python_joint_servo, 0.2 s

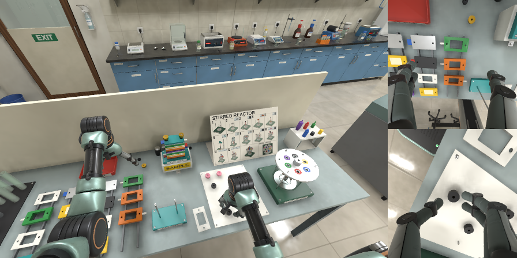R joints -7 0 107 0 -100 -35, 377 -240 43, 0 0 -100, 82 57 0, 34, tips 0 -26 145, 12 25 147, -12 25 147. L joints 39 -2 73 -2 -112 91, 603 218 202, 0 0 -100, 0 -100 0, 126, tips 0 75 145, 12 -74 147, -12 -74 147. Torso joints 813. Base. Head -12 42. Camera 135 -18 795, 72 -16 -67, -21 -98 0
right.servo_j([-0.128, 0.004, 1.870, 0.000, -1.740, -0.604])
right.gripper.move(0.034)
right.move_thumb(0.000, -0.026, 0.145)
right.move_index(0.012, 0.025, 0.147)
right.move_middle(-0.012, 0.025, 0.147)
left.servo_j([0.685, -0.042, 1.272, -0.033, -1.951, 1.585])
left.gripper.move(0.126)
left.move_thumb(0.000, 0.075, 0.145)
left.move_index(0.012, -0.074, 0.147)
left.move_middle(-0.012, -0.074, 0.147)
torso.move(0.813)
base.move(0.000, 0.000, 0.000)
head.move(-0.216, 0.737)

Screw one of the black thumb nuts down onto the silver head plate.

right.servo_j([-0.128, 0.011, 1.831, 0.015, -1.702, -0.610])
